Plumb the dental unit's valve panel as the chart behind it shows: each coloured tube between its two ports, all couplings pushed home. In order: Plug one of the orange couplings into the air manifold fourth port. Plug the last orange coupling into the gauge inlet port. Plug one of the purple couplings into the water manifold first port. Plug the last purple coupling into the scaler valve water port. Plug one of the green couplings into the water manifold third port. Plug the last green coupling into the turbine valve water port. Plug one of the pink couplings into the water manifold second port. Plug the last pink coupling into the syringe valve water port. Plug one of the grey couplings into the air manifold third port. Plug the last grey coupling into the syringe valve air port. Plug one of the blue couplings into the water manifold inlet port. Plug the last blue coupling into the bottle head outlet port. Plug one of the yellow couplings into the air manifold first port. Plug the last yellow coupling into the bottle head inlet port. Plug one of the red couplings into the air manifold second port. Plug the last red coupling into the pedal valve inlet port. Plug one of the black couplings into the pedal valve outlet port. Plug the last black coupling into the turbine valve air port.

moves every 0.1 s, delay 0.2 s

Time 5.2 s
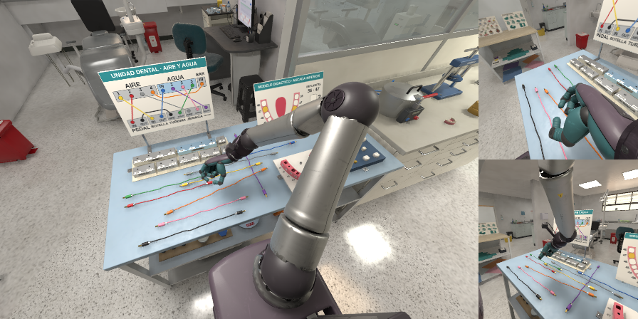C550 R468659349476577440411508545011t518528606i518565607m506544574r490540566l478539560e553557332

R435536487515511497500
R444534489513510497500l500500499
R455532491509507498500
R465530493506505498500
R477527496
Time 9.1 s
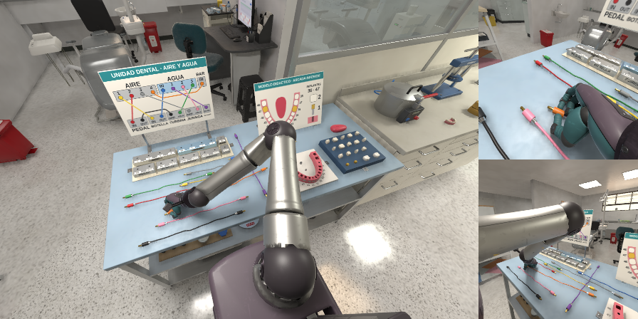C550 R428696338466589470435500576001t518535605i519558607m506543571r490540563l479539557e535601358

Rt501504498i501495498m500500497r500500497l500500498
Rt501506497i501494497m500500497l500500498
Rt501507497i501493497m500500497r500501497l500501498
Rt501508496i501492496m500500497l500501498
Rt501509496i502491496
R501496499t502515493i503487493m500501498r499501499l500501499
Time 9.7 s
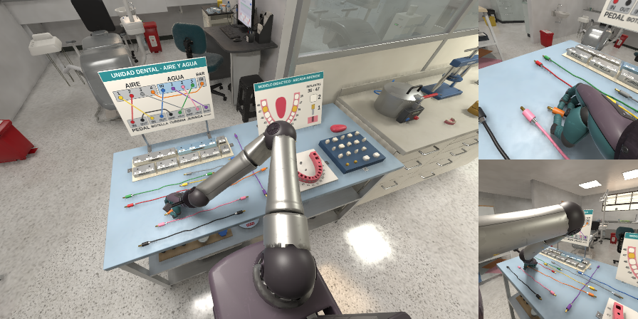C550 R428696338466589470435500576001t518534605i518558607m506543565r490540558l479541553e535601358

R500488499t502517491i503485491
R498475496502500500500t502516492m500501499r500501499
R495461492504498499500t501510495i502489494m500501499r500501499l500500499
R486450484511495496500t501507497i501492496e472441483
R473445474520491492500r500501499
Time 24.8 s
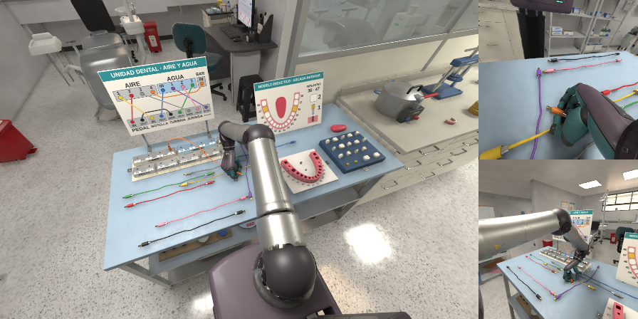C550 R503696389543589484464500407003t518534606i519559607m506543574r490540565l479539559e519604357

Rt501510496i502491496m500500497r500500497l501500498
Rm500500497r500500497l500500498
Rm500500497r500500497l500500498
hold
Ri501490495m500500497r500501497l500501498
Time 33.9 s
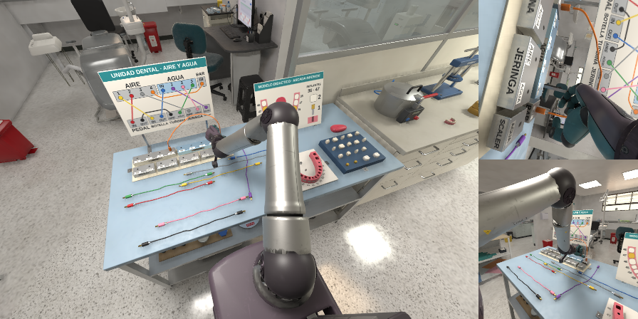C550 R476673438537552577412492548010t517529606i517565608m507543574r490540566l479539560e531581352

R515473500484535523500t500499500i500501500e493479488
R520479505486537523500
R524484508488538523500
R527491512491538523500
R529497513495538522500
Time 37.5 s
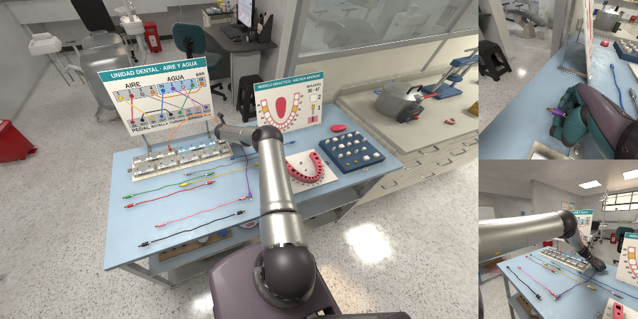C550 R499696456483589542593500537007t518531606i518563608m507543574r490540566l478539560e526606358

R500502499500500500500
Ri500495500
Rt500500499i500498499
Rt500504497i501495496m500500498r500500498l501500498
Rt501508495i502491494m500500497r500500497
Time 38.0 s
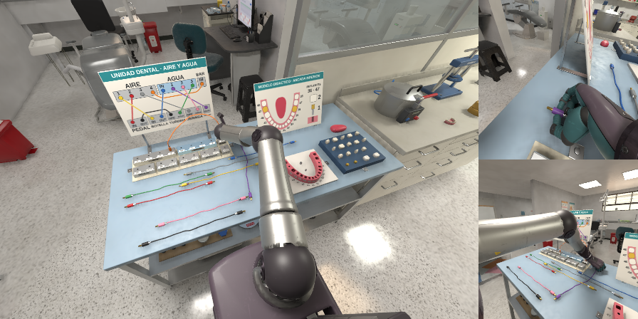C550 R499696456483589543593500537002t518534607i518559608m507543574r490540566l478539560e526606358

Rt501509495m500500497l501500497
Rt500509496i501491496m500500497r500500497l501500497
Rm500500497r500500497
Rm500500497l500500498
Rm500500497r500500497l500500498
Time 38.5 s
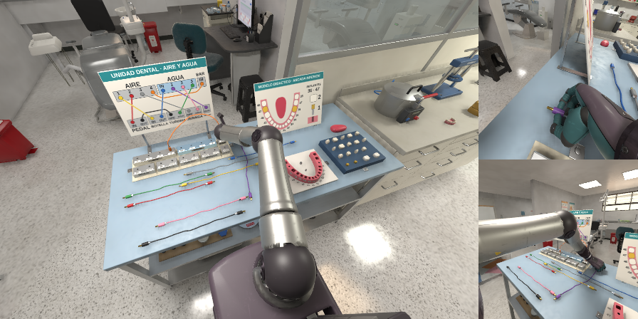C550 R499697456483589542593500537001t518535605i519558606m507544570r491540561l479539556e526607358

hold
Rm500500497r499501497l500501498
R500496498t502514493i503487493m500500497l500501498
R500489498t502516492i503485492
R501477498t502517491i503484491m500501498r500501499l500501499
R501463497t501513494i502487493m500501498r500501499l500501499
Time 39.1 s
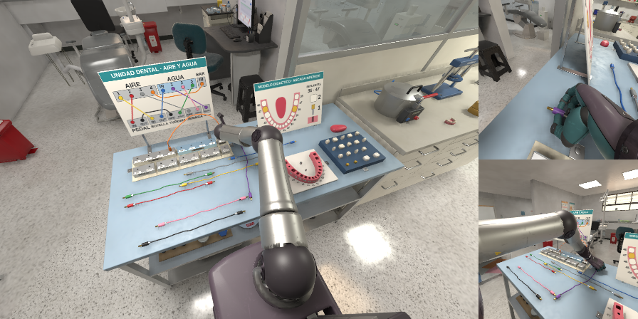C550 R499696455483589542593500537000t518535605i518558607m507544565r490541558l479540553e526606358

R502452496t501508497i502491496r500501498l500501498
R502445494501498498500t501507497i499492496m500501499r500501499
R502441492502495495500r500501499l500501499
R503439490503492491500t503507496
R503438488503489488500
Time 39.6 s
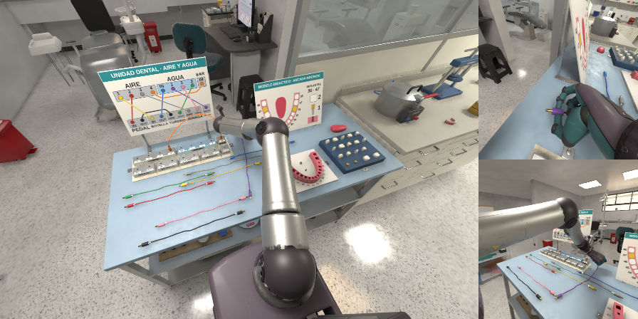C550 R499680454483589543592499538001t517535606i520558608m507545562r490542556l478541550e529592355

R503439488504487486500
R503440487504485485500
R503440486504485485500
R503440485504485485500
R502439485505485485500
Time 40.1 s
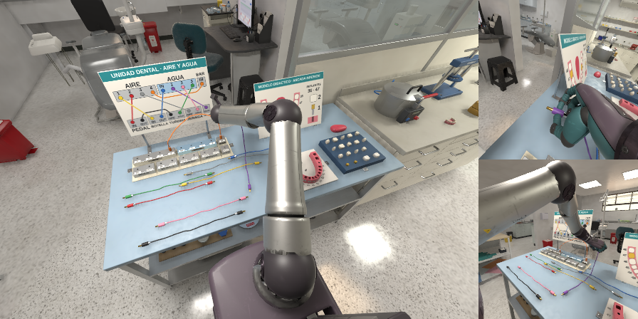C550 R501655450492589545583481553002t518535605i519558608m507545562r490543555l478542550e533572347

R502440485505485484500e508462471
R502440485505485484500e508464470
R502440484505485484500e508466468
R501440484505485485500
R502440483505485485500
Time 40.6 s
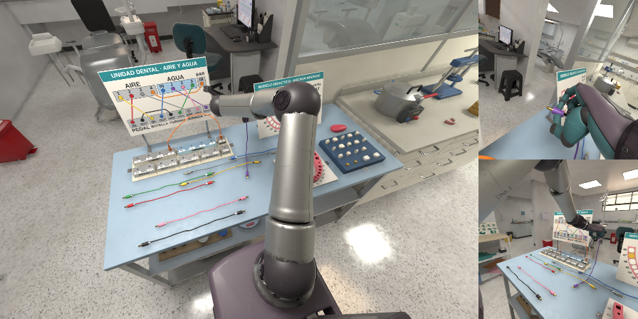C550 R502630444501586551563460567002t519535605i519558608m507545562r490543555l478542550e536556335

R501441482504485485500
R502442478504485484500
R501444473505485485500
R503450466505486485500
R504459458505486486500
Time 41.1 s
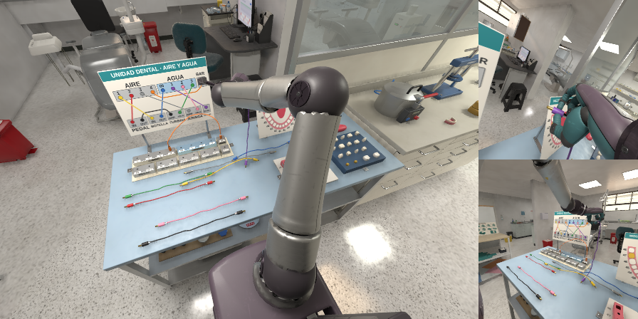C550 R502606437508582557537444574002t519534605i519558608m507545562r490543555l478542550e538542318

R506470455504488487500
R507481455502491491500
R507490460501495494500t500508497
R506496468
R505499477500499499500
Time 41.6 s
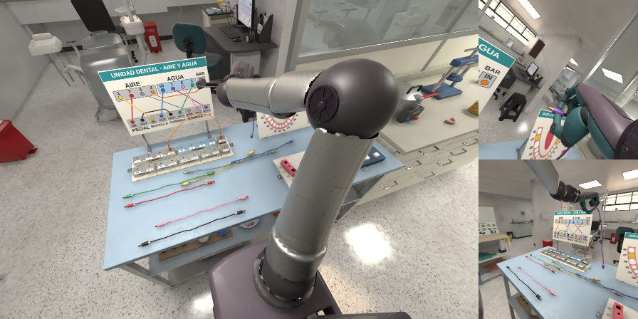C550 R504591421512576564513435575002t519534605i519558608m507545562r490543555l478542550e536532296

Rt501508497
hold
hold
hold
hold
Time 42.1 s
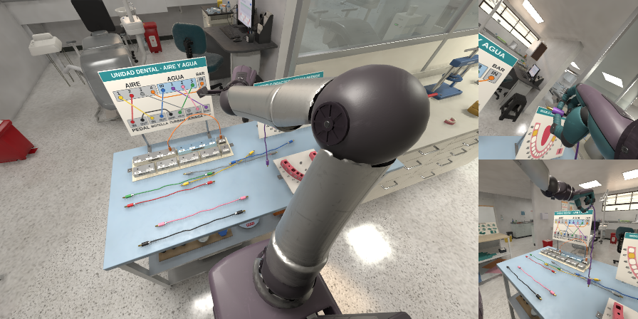C550 R505591414512576564511435575002t518534606i519558608m507545562r490543555l478542550e535530290

hold
hold
hold
hold
hold
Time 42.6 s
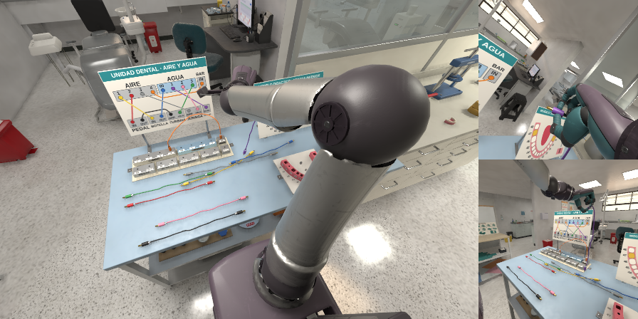C550 R505591414512576564511435575002t518534606i519558608m507545562r490543555l478542550e535530290

hold
hold
hold
hold
hold
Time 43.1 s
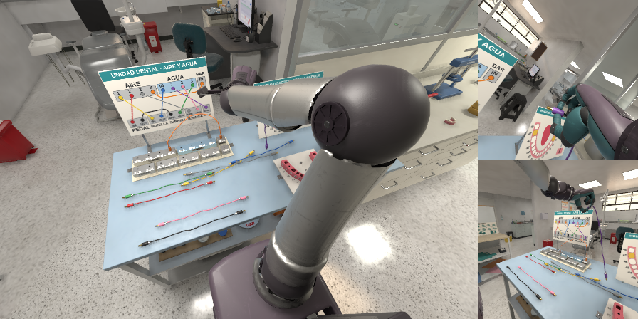C550 R505591414512576564511435575002t518534606i519558608m507545562r490543555l478542550e535530290

hold
hold
hold
hold
hold
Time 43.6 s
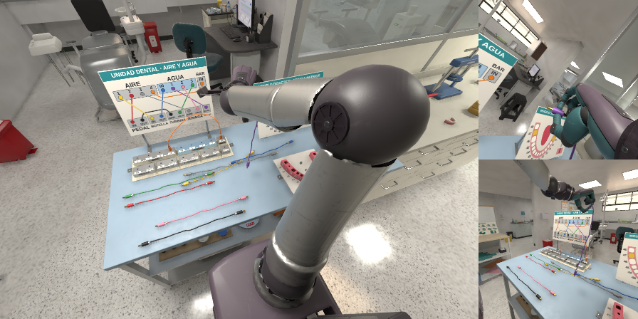C550 R505591414512576564511435575002t518534606i519558608m507545562r490543555l478542550e535530290

hold
hold
hold
hold
hold
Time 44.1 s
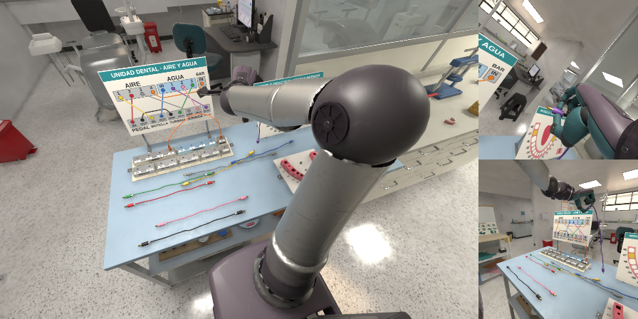C550 R505591414512576564511435575002t518534606i519558608m507545562r490543555l478542550e535530290

hold
hold
hold
hold
hold
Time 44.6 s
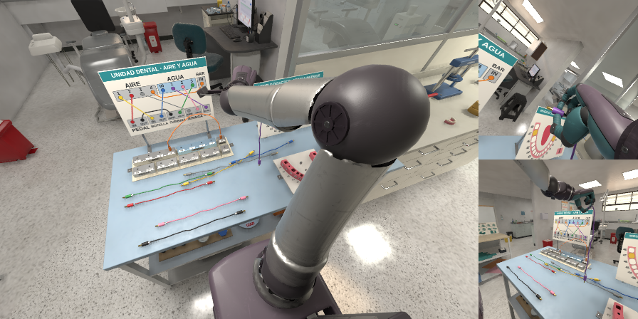C550 R505591414512576564511435575002t518534606i519558608m507545562r490543555l478542550e535530290

hold
hold
hold
hold
hold
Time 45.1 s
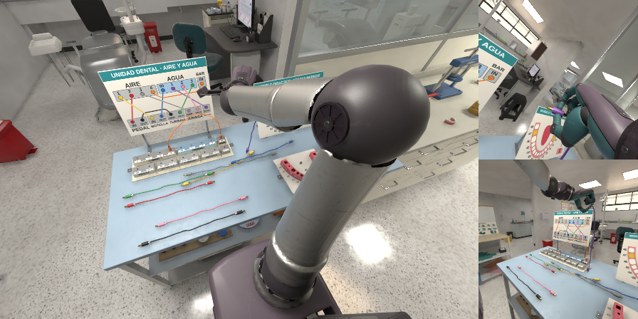C550 R505591414512576564511435575002t518534606i519558608m507545562r490543555l478542550e535530290

hold
hold
hold
hold
hold
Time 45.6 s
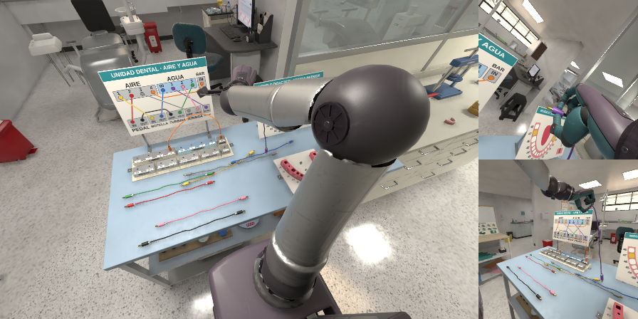C550 R505591414512576564511435575002t518534606i519558608m507545562r490543555l478542550e535530290

hold
hold
hold
hold
hold
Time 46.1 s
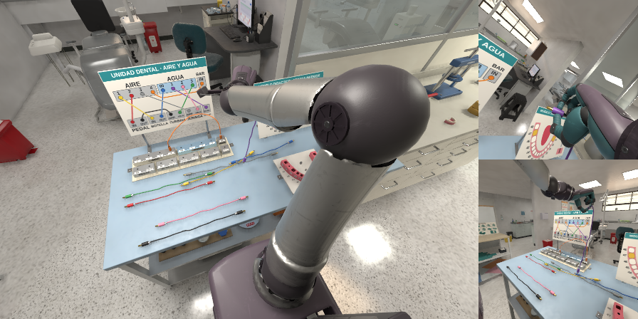C550 R505591414512576564511435575002t518534606i519558608m507545562r490543555l478542550e535530290

hold
hold
hold
hold
hold
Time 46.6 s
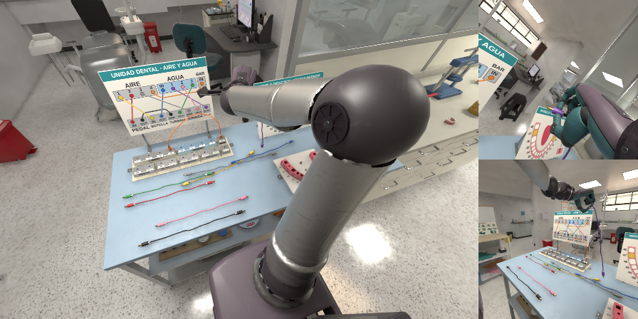C550 R505591414512576564511435575002t518534606i519558608m507545562r490543555l478542550e535530290

hold
hold
hold
hold
hold
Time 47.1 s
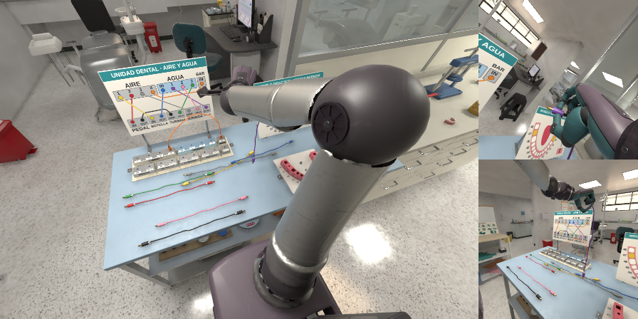C550 R505591414512576564511435575002t518534606i519558608m507545562r490543555l478542550e535530290

hold
hold
hold
hold
hold
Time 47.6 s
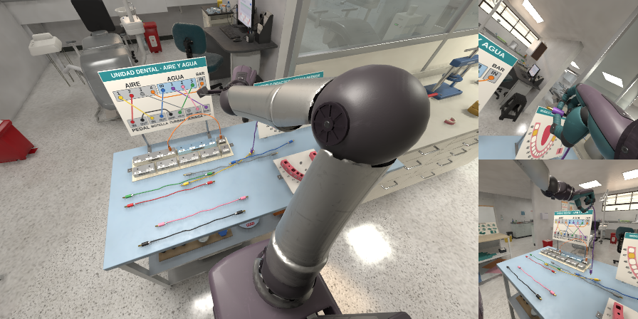C550 R505591414512576564511435575002t518534606i519558608m507545562r490543555l478542550e535530290

hold
hold
hold
hold
hold
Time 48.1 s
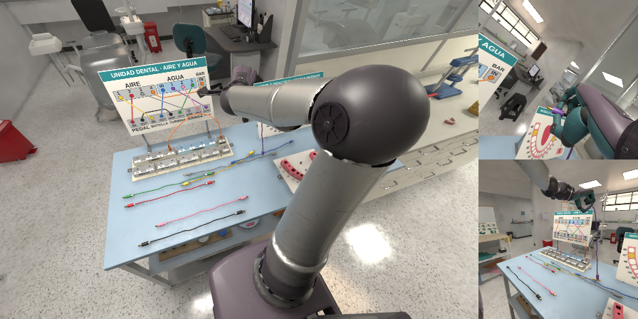C550 R505591414512576564511435575002t518534606i519558608m507545562r490543555l478542550e535530290

hold
hold
hold
hold
hold
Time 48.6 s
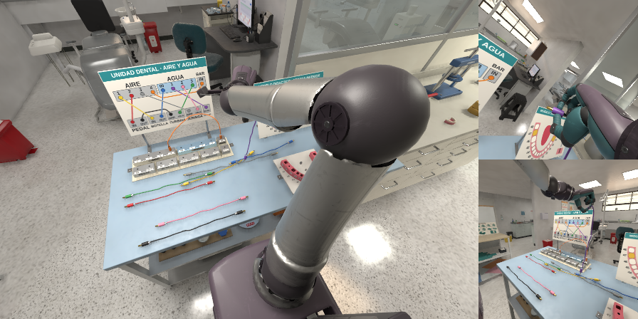C550 R505591414512576564511435575002t518534606i519558608m507545562r490543555l478542550e535530290

hold
hold
hold
hold
hold
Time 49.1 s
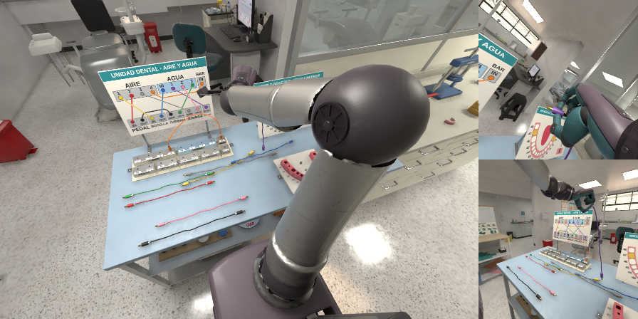C550 R505591414512576564511435575002t518534606i519558608m507545562r490543555l478542550e535530290

hold
hold
hold
hold
hold
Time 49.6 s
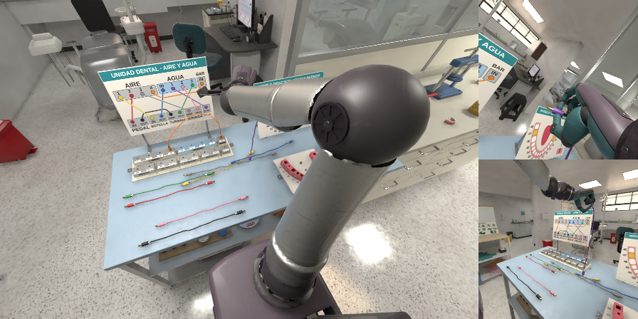C550 R505591414512576564511435575002t518534606i519558608m507545562r490543555l478542550e535530290

hold
hold
Rt502508496i500493496
hold
R501499498
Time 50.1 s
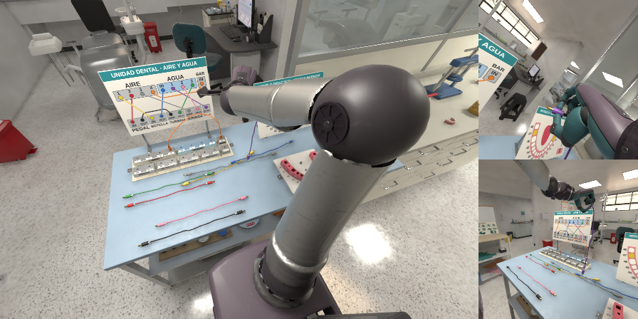C550 R505591414512576564511435575002t518534606i519558608m507545562r490543555l478542550e535530290

R499501491
R495503482500500499500
R489507469501499497500
R483512459502498494500
R476519451503496488500
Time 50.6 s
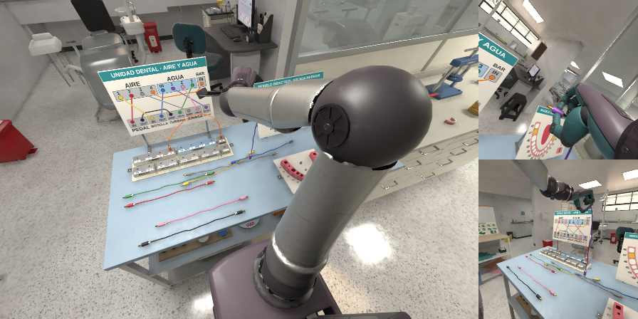C550 R504592411512576564511435575002t520534606i518558607m507545562r490543555l478542550e534529286

R471525447504494482500t500509496
R466533450504492478500t500511495i502491495e499501510
R462539457504490477500t500513494i502489494
R460547470503489476500t501514493i503487493
R458552483503487476500t501516491i503485491
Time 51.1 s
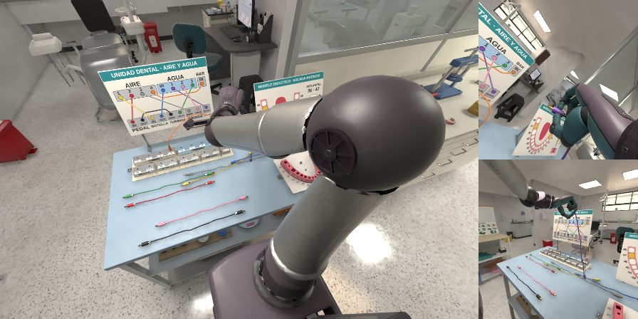C550 R494601392523569569491431572002t519535606i518558607m507545562r490543555l478542550e532529285

R457556497502485476500t502517490i504484490
R457557508502483476500
R459557517501480475500
R461556522501478475500t501513493i503486492
R462554525501475476500i503487492e485538552
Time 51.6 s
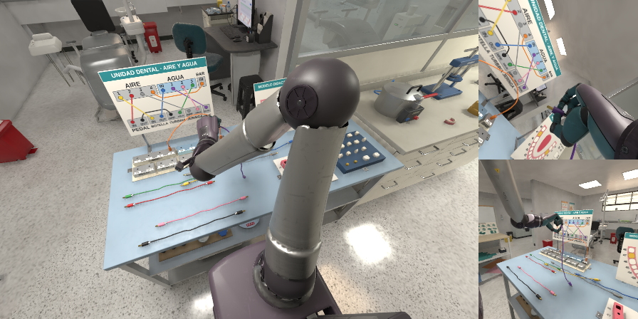C550 R478620388530558576458437565001t519536605i518558608m507545562r490543555l478542550e529537310

R462553527501472476500t501515493i503485491
R462552529502469476500t501516491i504484489
R462552530502467476500
R463551532503465476500
R464549535504464476500
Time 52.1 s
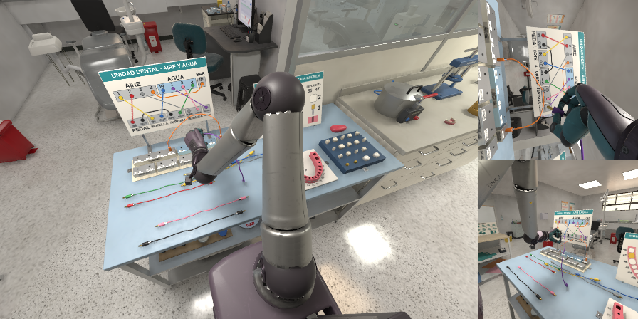C550 R459644400518546587417460538001t519536605i518558607m507545562r490543555l478542550e521556335

R466547539504465478500e504542531
R470545544504468480500e507547532
R477541548503477485500e507551531
R483537551502486491500e503551527
R488532547e500549523
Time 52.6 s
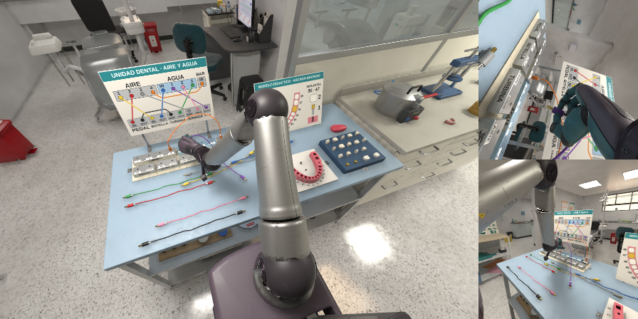C550 R442664415488540591401489492001t519536605i518558607m507545562r490543555l478542550e520573347

R492527542
R495521532
R498516524500500500500
R500510514
R501505507t500513494i503486492
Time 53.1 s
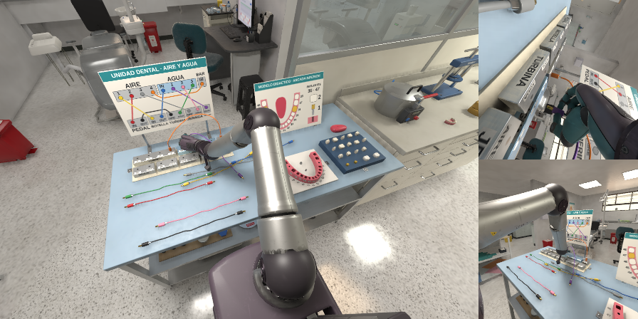C550 R437676431483540590401495484001t519536605i518558607m507545562r490543555l478542550e519588354

Rt500508497i502490495r500501499
Rt499506498i501492496
Rr500501500
hold
hold
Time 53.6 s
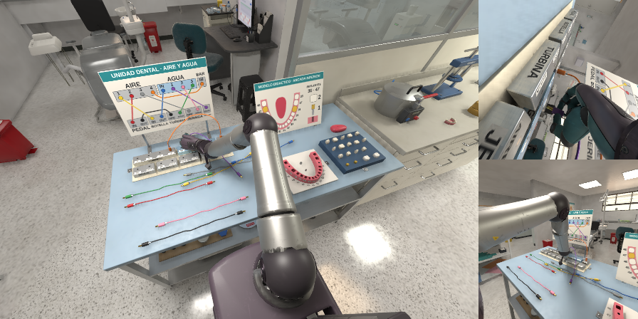C550 R437679435483540590401495484002t518535606i518558608m507545562r490543555l478542550e519592355

hold
R501500499501500498500
R501500499502500496500
R500501499503500494500
R500501499503500494500
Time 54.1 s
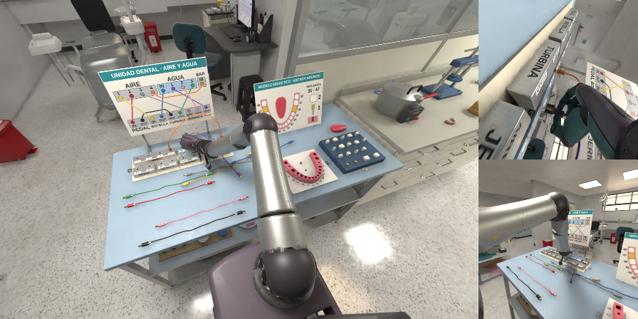C550 R437679435483540590401496484002t518534606i518558608m507545562r490544555l478542550e518592355

R500504499
R501506500502500498500
R501507500
R501506500
hold
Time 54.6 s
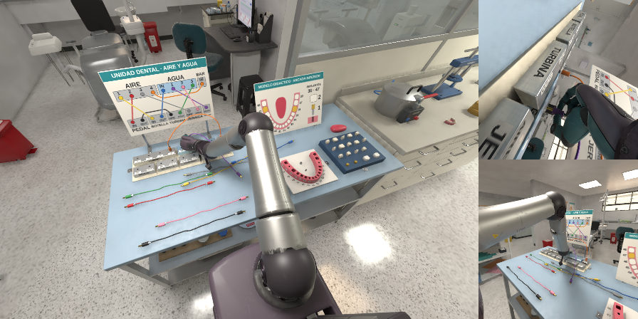C550 R437681435486538592401502484002t518534606i518558608m507545562r490544555l478542550e515592354

hold
hold
R502504499t501509496i502491495r499500500
R504508499t502514493i503487492l501500501
R505511500t503517490i504484489
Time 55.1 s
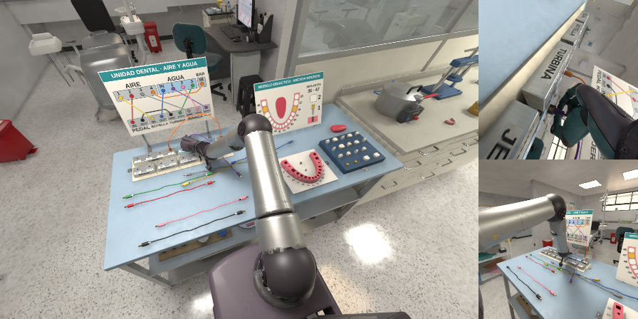C550 R437682435486537592401503484002t517535606i518558608m507545562r490544555l478542550e515593355

R506514501t503519488i504482487
R505514502t504521487i505479485
R505515501t504523486i505477483
R505514499t505525484i506475481
R505513498t505525483
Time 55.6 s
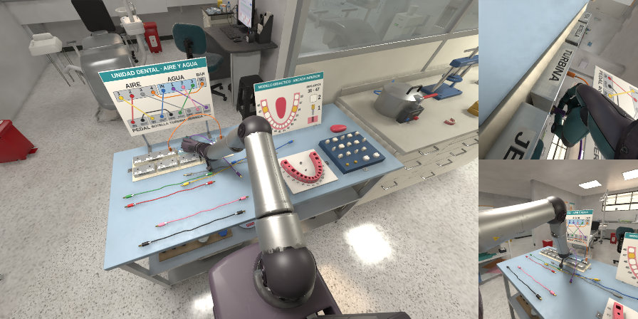C550 R438685436485536592401502484000t517536604i518558607m507545562r489544556l478542551e515596356

R505509497
R505509497
R504505497
R502501498
R501500498
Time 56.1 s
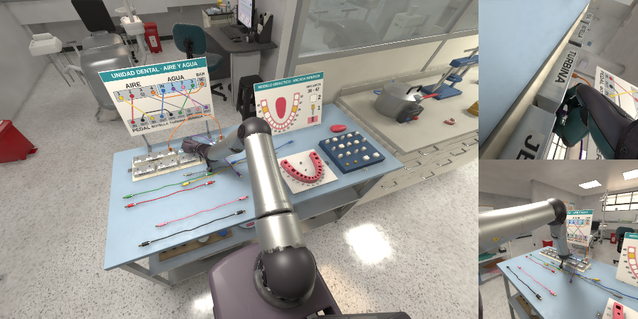C550 R438686436486537592401502484000t516537604i518559607m507545562r489544556l478542551e515596356

hold
R502501498500500499500
hold
hold
R501499499500500500500
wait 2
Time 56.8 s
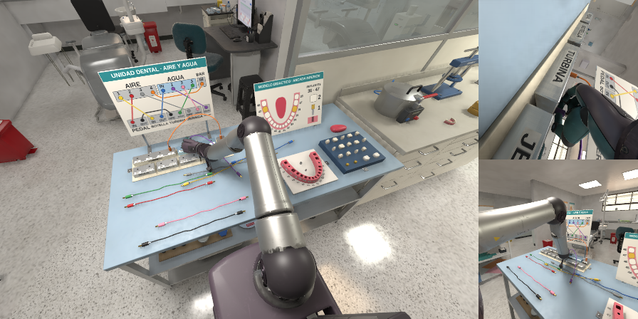C550 R438685435486537592401502484000t518537605i518558607m507545562r489544556l478542551e515595355

hold
R501499499
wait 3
Rt504523484i506476482
Rt502512493i503487493
Rt500499500i500499500
Rt500498500i500502500
Rt500496501i500504499
Rt500494501i499505499m500499503r500498502l500499502
Rt500493502i499505500m500499506r500499503
Rt500497500m500500507r500498506l501498505
Rt500499500i500501500m500500506r500499503l500499503
